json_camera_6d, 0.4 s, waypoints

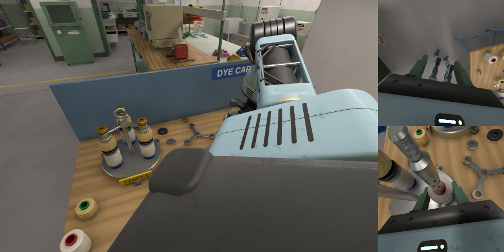R 143 49 724, -67 71 21, -37 -57 74, 51. L -386 323 10, 0 79 61, 11 -61 79, 64. Base. Head -66 38. Camera 578, 0 -79 -61
{"right": {"position": [0.143, 0.049, 0.724], "rotation": [-0.643, -0.418, -0.642, -0.369, -0.565, 0.738], "gripper": 0.051}, "left": {"position": [-0.386, 0.323, 0.010], "rotation": [-0.994, -0.069, 0.083, 0.108, -0.606, 0.788], "gripper": 0.064}, "base": [0.000, 0.000, 0.000], "head": [-1.149, 0.660]}

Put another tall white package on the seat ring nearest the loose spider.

{"right": {"position": [0.143, 0.049, 0.724], "rotation": [-0.643, -0.418, -0.642, -0.369, -0.565, 0.738], "gripper": 0.072}, "left": {"position": [-0.386, 0.323, 0.010], "rotation": [-0.994, -0.069, 0.083, 0.108, -0.605, 0.788], "gripper": 0.064}, "base": [0.000, 0.000, 0.000], "head": [-1.149, 0.660]}
